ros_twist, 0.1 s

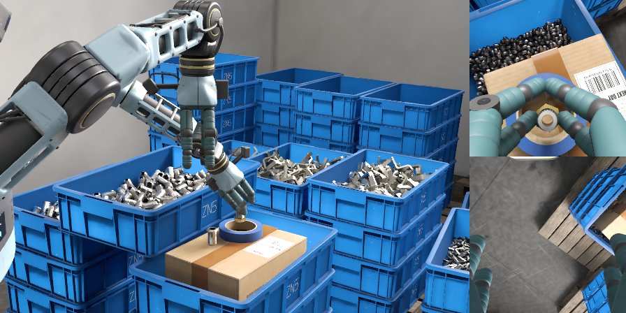R 438 87 968, 0 0 -100, 0 100 0, 112, tips 19 -66 131, 19 66 131, -19 66 131, -19 -66 131. L 579 538 701, 51 25 -82, 45 -89 0, 0, tips 19 4 131, 19 -9 131, -19 -17 131, -19 17 131. Camera 390 -1002 1271, 10 96 -28, 99 -10 2

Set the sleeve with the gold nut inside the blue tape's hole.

right_twist: {linear: {x: 0.000, y: 0.000, z: 0.000}, angular: {x: 0.00, y: 0.00, z: 0.00}}
right_gripper: {position: 0.112}
right_thumb: {thumb_x: 0.000, thumb_y: 0.000, thumb_z: 0.000}
right_index: {index_x: 0.000, index_y: 0.000, index_z: 0.000}
right_middle: {middle_x: 0.000, middle_y: 0.000, middle_z: 0.000}
right_ring: {ring_x: 0.000, ring_y: 0.000, ring_z: 0.000}
left_twist: {linear: {x: 0.000, y: 0.000, z: 0.000}, angular: {x: 0.00, y: 0.00, z: 0.00}}
left_gripper: {position: 0.000}
left_thumb: {thumb_x: 0.000, thumb_y: 0.000, thumb_z: 0.000}
left_index: {index_x: 0.000, index_y: 0.000, index_z: 0.000}
left_middle: {middle_x: 0.000, middle_y: 0.000, middle_z: 0.000}
left_ring: {ring_x: 0.000, ring_y: 0.000, ring_z: 0.000}
